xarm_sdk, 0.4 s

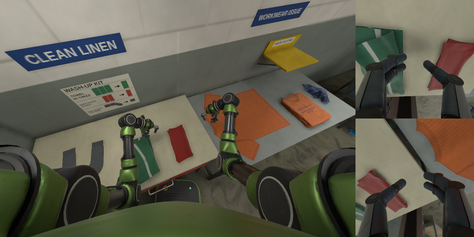R 563 -221 1005, -2 4 -100, -17 -98 -4, 36, tips 0 -27 145, 12 26 146, -12 26 146. L 464 189 983, 4 -8 -100, 37 -92 9, 35, tips 0 27 145, 12 -25 146, -12 -26 146. Base. Camera 103 0 1746, 53 0 -85, 1 -100 0
right.set_servo_cartesian([563.3, -221.0, 1005.1, -177.7, 1.8, -9.9])
right.set_gripper_position(242)
right.move_thumb(0.0, -27.0, 145.3)
right.move_index(11.5, 26.2, 146.5)
right.move_middle(-11.5, 25.9, 146.4)
left.set_servo_cartesian([463.7, 189.4, 982.8, 174.8, -0.1, 21.8])
left.set_gripper_position(234)
left.move_thumb(0.0, 26.6, 145.5)
left.move_index(11.5, -24.9, 146.5)
left.move_middle(-11.5, -25.5, 146.4)
base.move(0.0, 0.0, 0.0)

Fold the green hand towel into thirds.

right.set_servo_cartesian([596.0, -238.4, 1014.6, -179.9, 0.1, -15.1])
right.set_gripper_position(245)
right.move_thumb(0.0, -27.1, 145.2)
right.move_index(11.5, 27.1, 146.5)
right.move_middle(-11.5, 25.8, 146.5)
left.set_servo_cartesian([416.5, 294.5, 975.5, 171.2, -0.9, 22.0])
left.move_thumb(0.0, 26.7, 145.3)
left.move_index(11.5, -25.2, 146.5)
left.move_middle(-11.5, -26.2, 146.3)
